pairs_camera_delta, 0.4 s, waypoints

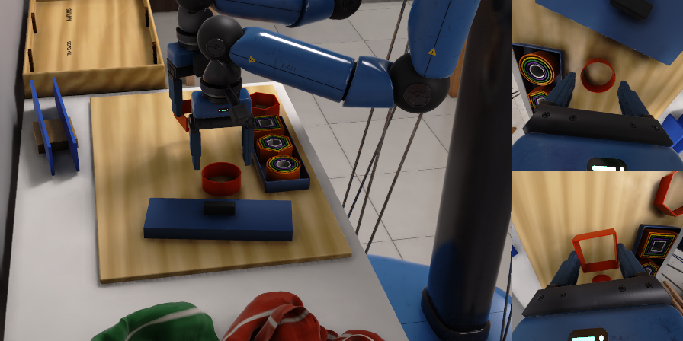R -111 -123 1562, -2 85 53, 91 -20 36, 68. L -60 -22 1453, -2 85 53, -98 8 -17, 78. Base. Camera 1550, 2 -85 -53

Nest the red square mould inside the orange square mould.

R: position x=+105 y=-9 z=+26 rotation rx=+0.0 ry=+8.6 rz=+5.0 grip=-5 | L: position x=+0 y=+0 z=+0 | base forward=+0 left=+0 turn_left=+0.0
